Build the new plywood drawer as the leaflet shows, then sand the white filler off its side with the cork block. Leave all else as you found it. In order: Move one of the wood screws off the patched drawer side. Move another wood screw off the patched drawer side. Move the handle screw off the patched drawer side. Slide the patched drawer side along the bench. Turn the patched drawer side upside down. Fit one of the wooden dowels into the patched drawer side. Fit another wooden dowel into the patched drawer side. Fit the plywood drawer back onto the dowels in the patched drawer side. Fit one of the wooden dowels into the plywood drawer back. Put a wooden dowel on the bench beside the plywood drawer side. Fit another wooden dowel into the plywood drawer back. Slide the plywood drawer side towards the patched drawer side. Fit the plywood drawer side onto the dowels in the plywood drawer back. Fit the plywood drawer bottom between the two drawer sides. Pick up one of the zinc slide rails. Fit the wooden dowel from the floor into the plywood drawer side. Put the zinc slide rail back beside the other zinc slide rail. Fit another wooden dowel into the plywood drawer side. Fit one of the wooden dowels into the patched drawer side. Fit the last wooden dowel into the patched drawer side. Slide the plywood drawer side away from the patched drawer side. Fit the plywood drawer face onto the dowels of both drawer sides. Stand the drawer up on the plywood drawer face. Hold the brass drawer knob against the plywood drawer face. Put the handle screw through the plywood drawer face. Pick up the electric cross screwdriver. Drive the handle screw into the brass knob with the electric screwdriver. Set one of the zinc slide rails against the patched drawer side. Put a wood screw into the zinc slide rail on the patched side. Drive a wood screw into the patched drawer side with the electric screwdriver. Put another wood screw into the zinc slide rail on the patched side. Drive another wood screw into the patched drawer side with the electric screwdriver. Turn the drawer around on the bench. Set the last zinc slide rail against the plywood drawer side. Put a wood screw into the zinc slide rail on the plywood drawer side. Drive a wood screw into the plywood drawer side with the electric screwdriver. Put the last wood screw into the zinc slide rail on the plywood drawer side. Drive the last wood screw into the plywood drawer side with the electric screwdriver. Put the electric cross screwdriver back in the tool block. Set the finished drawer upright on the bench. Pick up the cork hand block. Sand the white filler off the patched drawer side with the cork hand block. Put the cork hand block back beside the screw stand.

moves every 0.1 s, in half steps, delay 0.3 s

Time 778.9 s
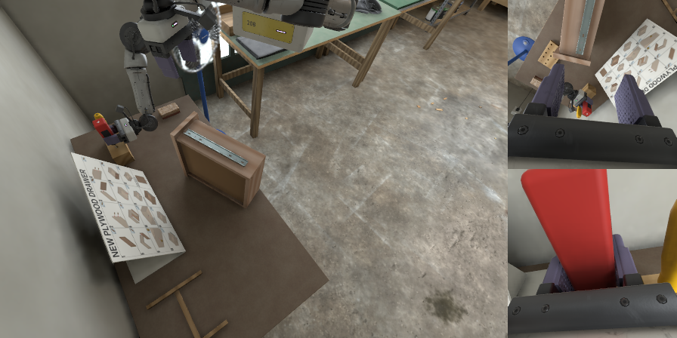C558 R354693404418495444443501582042e390631480 L460586374515599493457500410062e531557398

hold
hold
hold
hold
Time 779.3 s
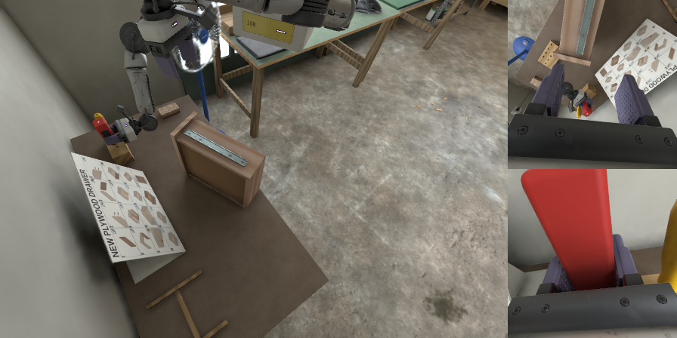C558 R354693404418495444443501582042e390631480 L460586374515599493457500410062e531557398

hold
hold
hold
hold
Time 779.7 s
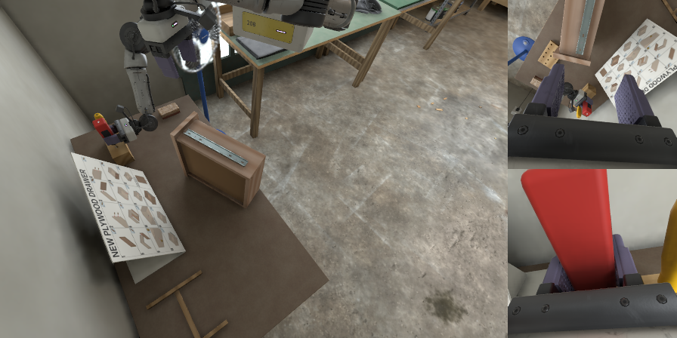C558 R354693404418495444443501582042e390631480 L460586374515599493457500410062e531557398

hold
hold
hold
hold
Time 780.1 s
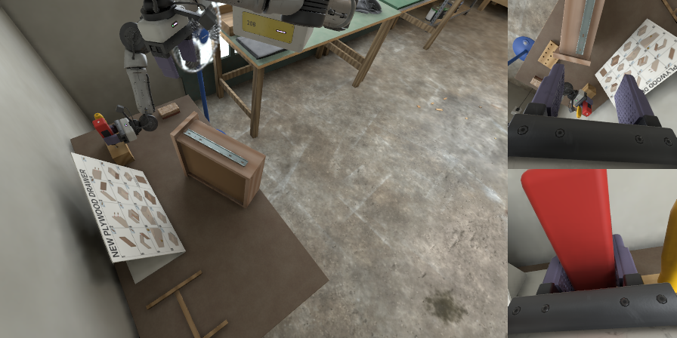C558 R354693404418495444443501582042e390631480 L460586374515599493457500410062e531557398

hold
hold
hold
hold
